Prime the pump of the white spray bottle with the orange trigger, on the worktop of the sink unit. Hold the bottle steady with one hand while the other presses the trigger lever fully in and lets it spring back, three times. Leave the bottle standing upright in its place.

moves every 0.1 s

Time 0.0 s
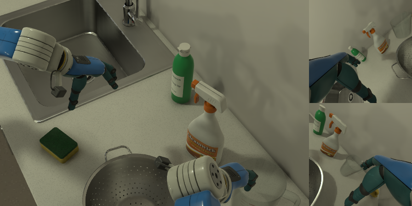C550 R533704359500600500580500559096t515488623i521606624m504606625e509658260 L462703427500600500420500440096t515512623i521394624m504394625e373682451

R499499499 L499499499
Lt507496501i500497499m500499500
Lt537474501i501491496m500491499
Lt558443487i503475486m500478495
Lt551418467i505469479m500461483
Lt511411453i505470475m500464479
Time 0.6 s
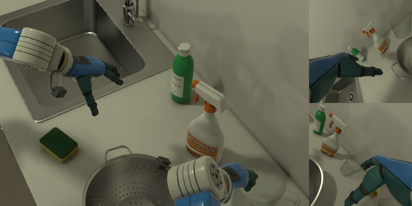C550 R533704359500600500580500559096t515488623i521606624m504606625e509658260 L462703427500600500420500440076t573462613i524373613m504371620e373682451

Lt486436463i503484485
Li501496496m500491491
Lt490490494i499502502m500499499
Lt495505505i493527521m500526518
Lt492520511i490559528m500573519
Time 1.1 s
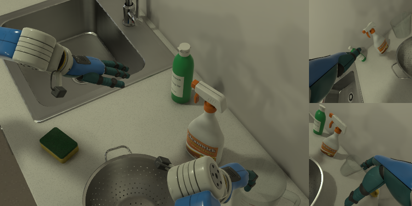C550 R533704359500600500580500559096t515488623i521606624m504606625e509658260 L462703427500600500420500440026t560400578i524365606m504353609e373682451

Lt482535511i492580521m501600485
Lt470544501i497564507m502578455
Lt472536494m502537456
Lt481523494m501508479
Lt492510497i500504499m501502493
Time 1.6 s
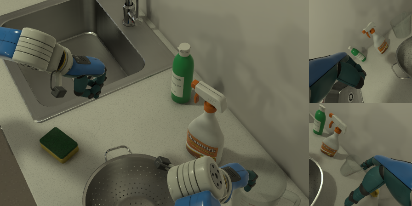C550 R533704359500600500580500559096t515488623i521606624m504606625e509658260 L462703427500600500420500440000t527451584i517446626m506456579e373682451

R499498500t500501500i500499500m500499500 Lt495503497i500504499m500500495
R500499503502500501500t500512501i500488501m500488500 L501495500498498498500t497502498i500504499
R502499508505500504500t500511501i500487501 L504490501496495495500
R504500513508500507500t500514501i500487501m500488500 L508487501493491492500t498502499i500503499
R506501517511499508500t500506500i500495500m500495500 L512485501491489490500t499501499
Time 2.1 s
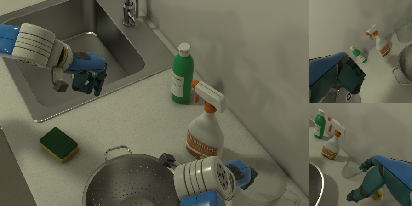C550 R534704362495600506580501559079t515500624i521592626m504594625e509659260 L464700427506600495424501435000t521455581i517451625m506456574e373683451

R507502519512499509500t500505500i500496500m500495500 L515484501490487489500
R507501519512499510500t500504500i500499500m500499500 L516485500491487489500
R507501519513500510500t500514500i500493500m500495500 L517486500491487489500
R508501519513500509500t500506500i500497500m500498500 L517488500490487488500
R508501519512500509500t501512500i500492500m500495500 L518490500490487488500
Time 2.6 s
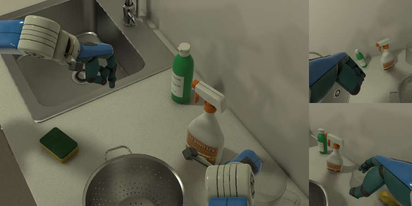C550 R537705374478593528580501561060t515512625i521585626m504589625e511665263 L474692427529594481442501419000t521456580i517452625m506456574e378685450

R508501519512499509500t500493500i500503500m500499500 L519493499490487488500
R507501519513499509500m500501500 L520495499490488489500
R507502519513500510500m500502500 L520497500490488489500
R506502520512500510500m500501500 L520499500491487488500
R506502520512499509500e503516515 L520502499491487488500
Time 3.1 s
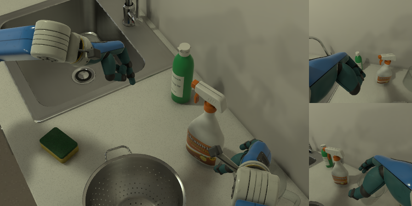C550 R541706385462580547579502562067t515506625i521588626m504589625e513674268 L486690427552581474462495408000t521456580i517452625m506456574e385692448

R506502520512499509500 L520504499490487489500
R505503520512500509500 L519506500490487489500
R504504520512500510500 L519508500490488488500
R503504520513500510500 L518510501490488488500
R502504520513500509500 L517511501491487489500e510519490
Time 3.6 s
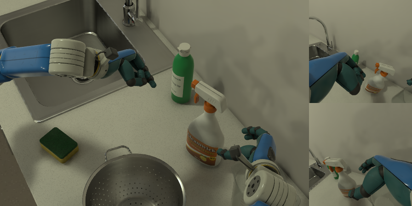C550 R544708396449560562578501563068t515506625i521588626m504589625e513686276 L498694427573563475481483403000t521456580i517452625m506456574e391702444

R501505520512500509500 L516513501491487489500e510518489
R500505521512499509500 L516515501490487488500e509521488
R499507521512499509500 L515516501490487488500
R498507519512500509500 L513515501491488489500
R497507517510500508500 L511514502492489491500
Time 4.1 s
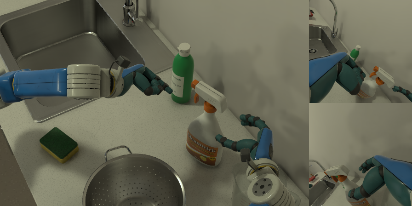C550 R545711408440536572577500564068t515506625i521588626m504589625e510700287 L507701428589543484499468405000t521456580i517452625m506456574e396712437

R496505513508500506500 L508512501494492492500
R496502509506500505500 L505508500495494494500
R496501505504501503500 L501504500497496497500
L500500499
hold
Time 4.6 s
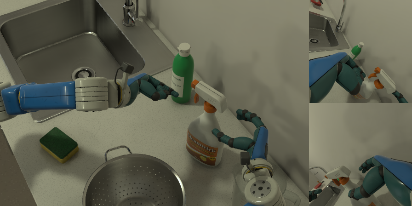C550 R544713412438524575577500564068t515506625i521588626m504589625e507707293 L510705429593535490505460408000t521456580i517452625m506456574e397718433

hold
hold
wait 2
R498496499 L498497500
hold
R498497499 L498497500
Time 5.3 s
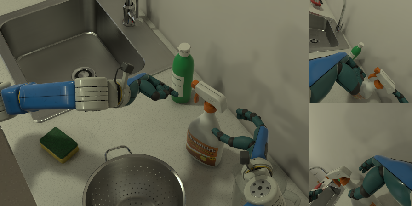C550 R543712412438524575577500564068t515506625i521588626m504589625e507707292 L510705429593535490505460408000t521456580i517452625m506456574e397718433

hold
hold
R492502507t500502500i500499500m500498500 L502502502500500499500
R486505514t500504500i500496500m500495500 L505506504
R482506517500499500500t500504500m500495500 L508508506
R484505516t500504500i500496500m500495500 L509508507
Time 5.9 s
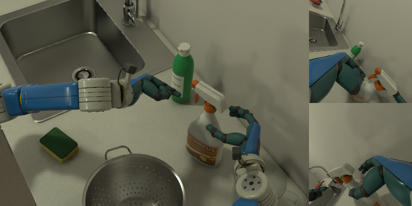C550 R539714417438524574577500564061t515508625i521585626m504585625e506708295 L513707431593534490505460408000t521456580i517452625m506456574e398718433

R486504514t500504500i500496500m500495500 L509508506
R489502511t500504500i500496500m500495500 L508507505
R492500507t500504500i500495500m500495500 L508506504e504498499
R494500505t500504500i500495500m500495500 L508505503
R496500502t500504500i500495500m500495500 L507504501
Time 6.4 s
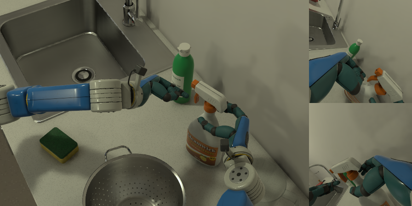C550 R534716423437524574576500564049t515514625i521578626m504577625e505709299 L518712434593534490505460408000t521456580i517452625m506456574e400718432

Rt500504500i500494500m500495500 L506503500
Rt500504500i500494500m500495500 L504501500
R499498499t500504500i500494500m500495500 L502500499
Rt500504500i500494500m500495500 L500499499
Rt500505500i500494500m500495500
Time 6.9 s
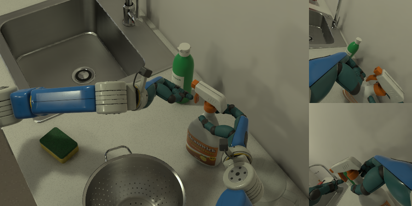C550 R534716423437524574576500564035t516519625i521570626m504570625e505709299 L520713434593534490505460408000t521456580i517452625m506456574e401719431

Rt500505500i500494500m500495500
Rt500505500i500493500m500500499
Rt500505500i500496500m500501500
Rt499501500m500499500
Rt500510497i500492497m500495499
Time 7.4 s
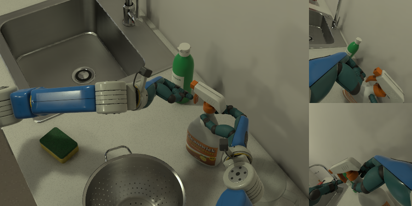C550 R534716423437524574576500564027t516524625i521565626m504568625e505709299 L520713434593534490505460408000t521456580i517452625m506456574e401719431

Rt501519495i499485495m500492498
Rt502527491i499481493m500491497
hold
Ri499481493m500491497
hold
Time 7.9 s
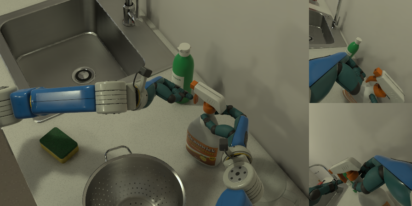C550 R534716423437524574576500564023t515526624i521563626m504565625e505709299 L520713434593534490505460408000t521456580i517452625m506456574e401719431

hold
R499499498
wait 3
R498499500 L504499494
L508499489
R497499500 L510499487
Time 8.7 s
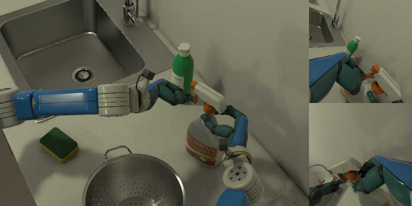C550 R534716423438524574577500564023t515526624i521563626m504565625e505709299 L522713432594534490505460408000t521456580i517451625m506456574e403719429

R496499501 L509499488
L509498490i500501500
R495499502 L508498491
R494499502 L507499492i501504499
L506499493
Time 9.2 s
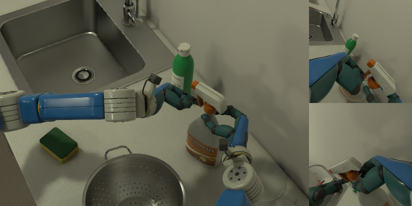C550 R535716423438524575577500564023t515526624i521563626m504565625e505709299 L525713429593534491506460408000t521456580i517449625m506456574e407719427

Li501505499
R493499503
Li501506498
hold
L502497496e501497501
R494499502 L497497499i501506498e497497504
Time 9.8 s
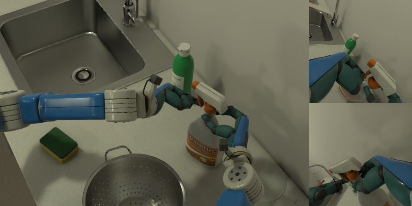C550 R535716423438524575577500564023t515526624i521563626m504565625e505709299 L525713429593534491506460408000t521456580i517450625m506456574e407718427

R495499501 L492497504
R496499500 L489497507500501499500i501506498
R497499500 L488497507i501506498
L490497505i500506498
L493498504
